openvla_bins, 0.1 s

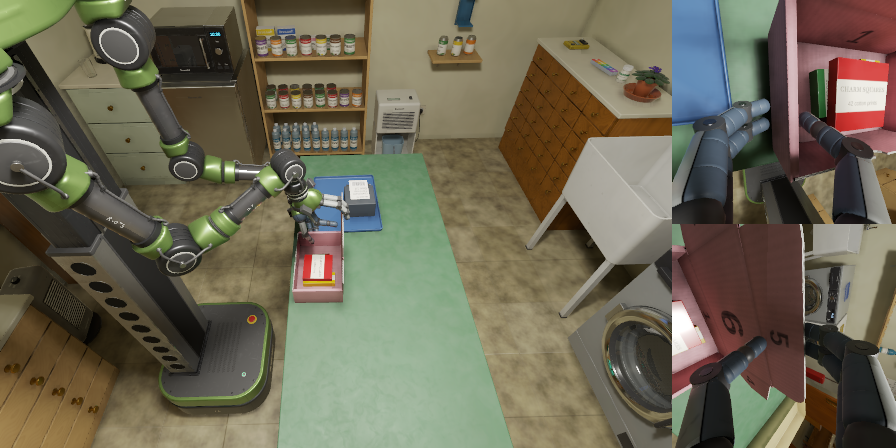R 9 -17 1028, 79 41 46, 62 -53 -58, 38, tips 0 -28 145, 12 27 147, -12 27 147. L -87 45 1276, 36 82 45, -12 52 -85, 31, tips 0 24 146, 12 -24 147, -12 -24 147. Base. Camera 1870, -1 -67 -74

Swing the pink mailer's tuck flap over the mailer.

127 128 128 128 128 128 75 128 130 128 128 127 128 128 126 128 128 128 128 128 128 128 60 128 126 128 128 130 128 128 129 128 128 128 128
